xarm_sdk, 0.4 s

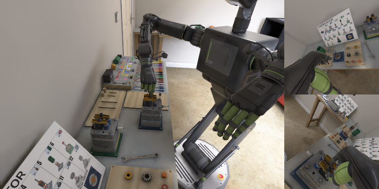R 425 -94 177, 0 1 -100, 27 96 1, 9, tips 15 30 124, 15 64 126, 6 43 73, -10 40 66, -21 39 59. L 405 344 339, 0 0 -100, -100 0 0, 96, tips 15 12 123, 21 -106 124, 4 -106 125, -13 -107 122, -28 -104 102. Base. Camera 780 530 652, -36 -74 -56, -90 43 2
right.set_servo_cartesian([425.1, -94.3, 177.3, 179.6, 0.2, 164.4])
right.set_gripper_position(76)
right.move_thumb(14.9, 30.0, 124.0)
right.move_index(15.0, 64.1, 125.7)
right.move_middle(6.4, 43.1, 73.2)
right.move_ring(-9.7, 40.4, 65.9)
right.move_little(-21.2, 38.9, 59.3)
left.set_servo_cartesian([404.9, 344.0, 339.2, 179.9, -0.1, -90.0])
left.set_gripper_position(850)
left.move_thumb(15.0, 12.0, 123.1)
left.move_index(21.1, -105.7, 124.2)
left.move_middle(4.0, -106.2, 125.3)
left.move_ring(-12.6, -106.9, 121.5)
left.move_little(-28.2, -104.4, 102.2)
base.move(0.0, 0.0, 0.0)

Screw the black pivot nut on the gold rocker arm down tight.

right.set_servo_cartesian([425.8, -94.4, 176.8, 179.7, -0.1, 204.5])
right.set_gripper_position(81)
right.move_thumb(15.1, 29.9, 124.0)
right.move_index(14.8, 64.2, 124.9)
right.move_middle(6.2, 44.0, 74.2)
right.move_ring(-9.8, 40.1, 65.3)
right.move_little(-20.6, 39.0, 58.6)
left.set_servo_cartesian([404.9, 344.1, 339.0, 179.8, -0.1, -90.0])
